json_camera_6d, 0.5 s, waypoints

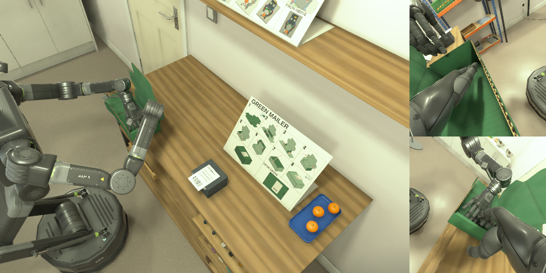R -275 -44 1335, 1 63 78, -56 -64 52, 72, tips 15 8 124, 21 105 124, 4 86 125, -12 87 122, -28 88 109. L -381 -54 1495, -9 72 69, -62 -58 52, 29, tips 55 -104 75, 27 -141 100, 5 -153 102, -18 -145 98, -40 -123 85. Base. Camera 1932, 0 -63 -78
{"right": {"position": [-0.275, -0.044, 1.335], "rotation": [-0.826, 0.441, -0.352, -0.564, -0.639, 0.523], "gripper": 0.072, "thumb": [0.015, 0.008, 0.124], "index": [0.021, 0.105, 0.124], "middle": [0.004, 0.086, 0.125], "ring": [-0.012, 0.087, 0.122], "little": [-0.028, 0.088, 0.109]}, "left": {"position": [-0.381, -0.054, 1.495], "rotation": [-0.780, 0.378, -0.499, -0.619, -0.584, 0.525], "gripper": 0.029, "thumb": [0.055, -0.104, 0.075], "index": [0.027, -0.141, 0.100], "middle": [0.005, -0.153, 0.102], "ring": [-0.018, -0.145, 0.098], "little": [-0.040, -0.123, 0.085]}, "base": [0.000, 0.000, 0.000]}

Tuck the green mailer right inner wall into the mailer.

{"right": {"position": [-0.272, -0.041, 1.333], "rotation": [-0.825, 0.441, -0.354, -0.565, -0.639, 0.522], "gripper": 0.068, "thumb": [0.015, 0.009, 0.124], "index": [0.021, 0.101, 0.125], "middle": [0.004, 0.085, 0.125], "ring": [-0.012, 0.087, 0.122], "little": [-0.028, 0.088, 0.109]}, "left": {"position": [-0.383, -0.049, 1.501], "rotation": [-0.775, 0.373, -0.510, -0.618, -0.616, 0.489], "gripper": 0.023, "thumb": [0.055, -0.104, 0.075], "index": [0.026, -0.144, 0.097], "middle": [0.003, -0.146, 0.109], "ring": [-0.019, -0.142, 0.101], "little": [-0.040, -0.123, 0.085]}, "base": [0.000, 0.000, -0.001]}
